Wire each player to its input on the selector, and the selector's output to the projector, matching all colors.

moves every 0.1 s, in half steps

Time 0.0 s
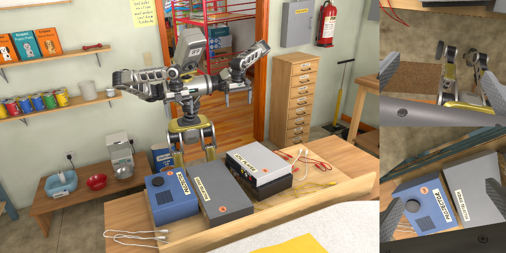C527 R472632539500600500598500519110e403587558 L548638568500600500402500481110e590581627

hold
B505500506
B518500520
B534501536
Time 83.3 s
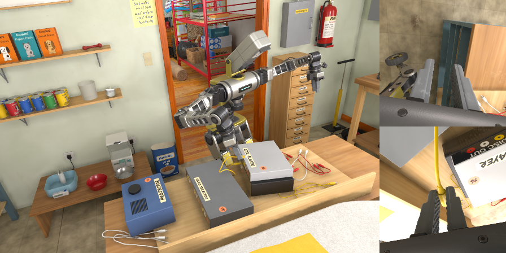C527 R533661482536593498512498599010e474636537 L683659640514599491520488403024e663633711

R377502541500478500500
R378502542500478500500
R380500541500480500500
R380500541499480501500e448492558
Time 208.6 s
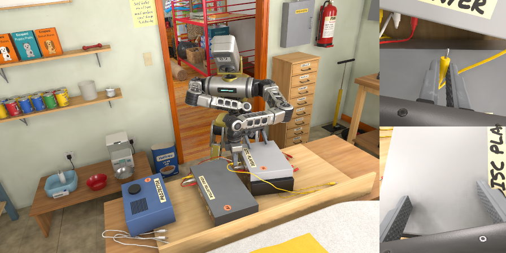C527 R570688539521574436405500468088e489627580 L534689508501600499507499400010e598640537

R500526500504500501500 L498524553
L499514530
hold
L502502499
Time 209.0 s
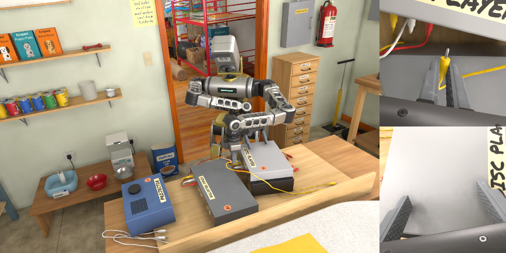C527 R570688539521574436405500468088e489627580 L533691513501600500508500400010e601643538

hold
hold
hold
hold
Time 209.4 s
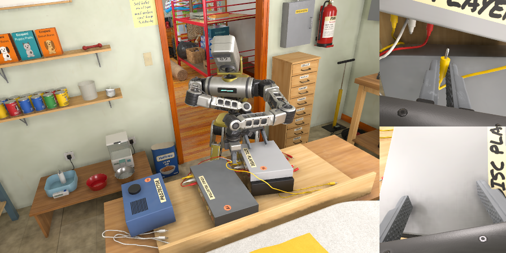C527 R570688539521574436405500468088e489627580 L534691513501600500508500400010e601643538

L501502496
L502502493
hold
hold
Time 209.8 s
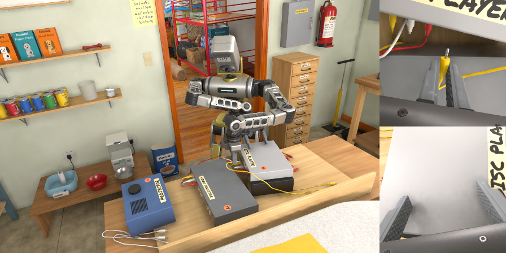C527 R570688539521574436405500468088e489627580 L534691513501600500508500400010e601643538

hold
L512518498501500502500
L523534499501502502500
L525534500
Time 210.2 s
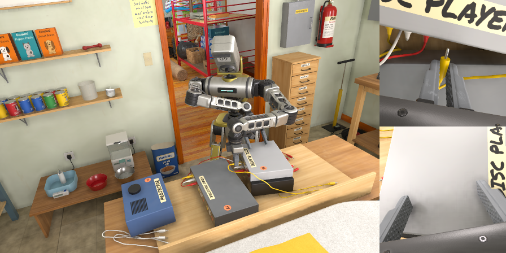C527 R570688539521574436405500468088e489627580 L536695513500600500508500400010e604644538

L521520500
L520510498
L518504498
hold
